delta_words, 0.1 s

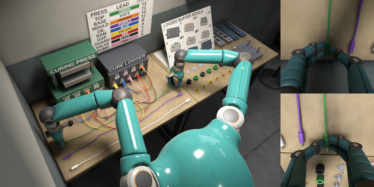R 253 997 868, 1 100 1, -65 0 76, 8, tips 0 -14 146, 12 11 147, -12 11 147. L -336 996 471, -1 100 -4, 54 -3 -84, 7, tips 0 12 146, 12 -12 147, -12 -12 147. Base. Camera 1025, 4 78 62, 100 -5 0

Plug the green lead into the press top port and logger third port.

R left 12 up 22 away 1 ccw 5 close 8t500512495i500491497m500491497 L right 1 up 22 away 11 cw 6 close 7t500488495i500510496m500510496 B500500500
